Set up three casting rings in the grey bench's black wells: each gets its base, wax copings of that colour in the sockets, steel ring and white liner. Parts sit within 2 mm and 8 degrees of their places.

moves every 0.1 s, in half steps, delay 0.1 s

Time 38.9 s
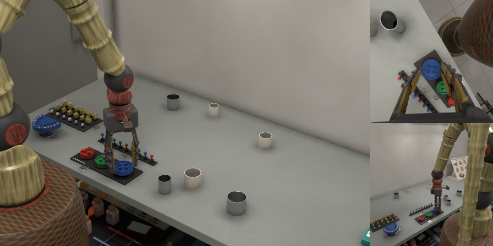C530 R455754630500600500407500463059e415596592

R498508499
R499508497
hold
R499496497
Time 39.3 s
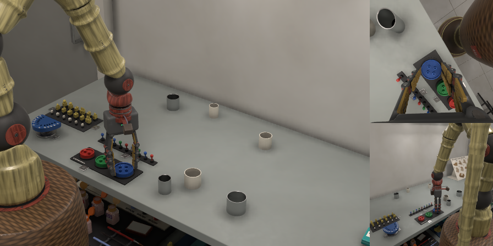C530 R455757630500600500407500463059e417597594

hold
hold
hold
hold
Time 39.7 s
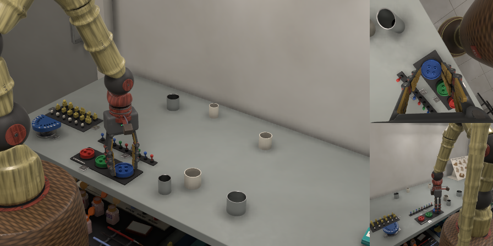C530 R455756630500600500407500463059e417597593

hold
R500498500500500500510
R498498499500500500508
hold
R499496497
hold
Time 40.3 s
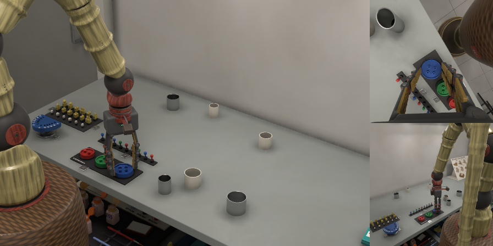C530 R454756630500600500407500463067e417597594

hold
hold
hold
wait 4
R499484497
